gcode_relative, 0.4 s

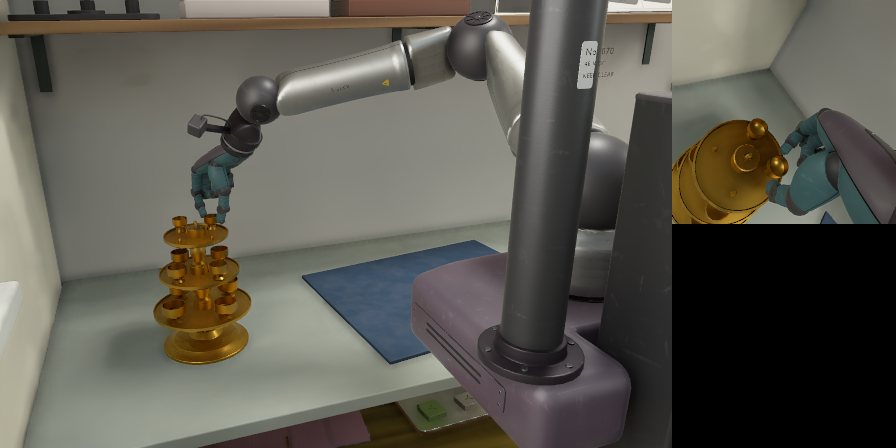R 582 347 242, -5 7 -100, 88 48 -1, 21, tips 14 22 124, 15 72 125, 6 44 68, -10 41 59, -21 39 53. Base. Camera -417 456 569, 89 -31 -34, -33 -94 -1

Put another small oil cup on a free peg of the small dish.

G91 G1 X-13.8 Y-51.7 Z0.6 A0.5 B-0.1 C-6.8 S23.9
M100 (thumb) 0.9 -1.4 0.0
M100 (index) 0.0 2.0 0.0
M100 (middle) 0.0 -0.3 3.1
M100 (ring) 0.1 -0.6 3.3
M100 (little) -0.5 -0.1 3.2
